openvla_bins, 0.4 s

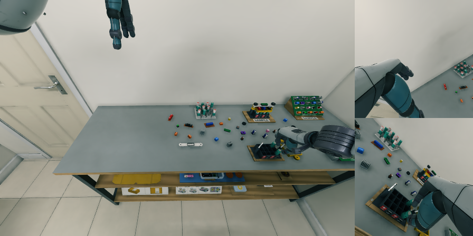R 528 147 642, 22 69 69, -2 -71 71, 11, tips 22 35 153, 24 81 155, 9 53 89. L -168 -257 400, 0 72 70, 2 70 -72, 119, tips 21 14 152, 30 -130 154, 6 -130 154. Base. Camera 648, 0 -72 -70

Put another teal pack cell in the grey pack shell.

95 91 137 129 115 115 35 127 126 128 127 130 128 128 129 130 128 128 128 128 128 128 255 128 128 128 128 128 128 128 128 128 128 128 128
